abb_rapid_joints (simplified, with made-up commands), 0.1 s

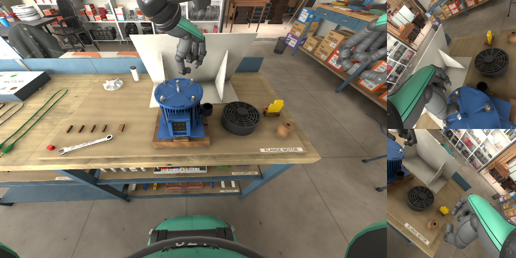R joints 139 96 -91 128 97 -89 24, 381 -332 276, 1 0 -100, 98 18 1, 11, tips 17 28 106, 18 65 107, 7 43 74, -10 40 66, -21 39 60. L joints 137 31 -112 102 104 -50 29, 510 -11 221, 0 0 -100, -76 65 0, 11, tips 18 -29 106, 18 -66 108, 6 -43 74, -10 -40 66, -21 -39 60. Torso joints 226. Base. Head -2 43. Camera 144 -3 410, 63 -2 -78, -3 -100 0
T_ROB_R: MoveAbsJ [138.8,95.7,-90.9,127.6,96.7,-88.8,23.7], v10, fine, tool0;
T_ROB_R: g_MoveTo 11.1;
T_ROB_R: Set_thumb [17.5,28.3,106.2];
T_ROB_R: Set_index [17.7,65.3,107.3];
T_ROB_R: Set_middle [6.6,43.4,74.1];
T_ROB_R: Set_ring [-9.8,40.3,66.1];
T_ROB_R: Set_little [-21.2,38.9,59.8];
T_ROB_L: MoveAbsJ [136.5,30.9,-112.2,101.6,104.3,-50.1,29.5], v10, fine, tool0;
T_ROB_L: g_MoveTo 10.7;
T_ROB_L: Set_thumb [17.5,-28.8,106.4];
T_ROB_L: Set_index [17.6,-66.0,107.5];
T_ROB_L: Set_middle [6.3,-43.1,73.7];
T_ROB_L: Set_ring [-9.5,-39.8,65.9];
T_ROB_L: Set_little [-21.4,-38.9,59.6];
Set_torso [225.9];
Set_base [0.0,0.0,0.0];
Set_head [-1.9,42.9];

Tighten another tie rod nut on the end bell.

T_ROB_R: MoveAbsJ [138.7,95.7,-90.9,127.7,96.6,-88.7,23.7], v10, fine, tool0;
T_ROB_R: g_MoveTo 11.0;
T_ROB_R: Set_thumb [17.3,28.2,105.9];
T_ROB_R: Set_index [17.7,65.4,107.3];
T_ROB_R: Set_middle [6.6,43.4,74.2];
T_ROB_R: Set_ring [-9.9,40.4,66.2];
T_ROB_R: Set_little [-20.5,39.0,59.3];
T_ROB_L: MoveAbsJ [141.3,28.6,-115.7,104.2,101.1,-50.9,43.2], v200, fine, tool0;
T_ROB_L: Set_thumb [17.5,-29.4,106.0];
T_ROB_L: Set_index [17.6,-65.6,107.1];
T_ROB_L: Set_middle [6.3,-43.1,73.8];
T_ROB_L: Set_ring [-9.6,-39.5,65.3];
T_ROB_L: Set_little [-21.3,-38.9,59.7];
Set_base [-0.1,0.1,0.0];
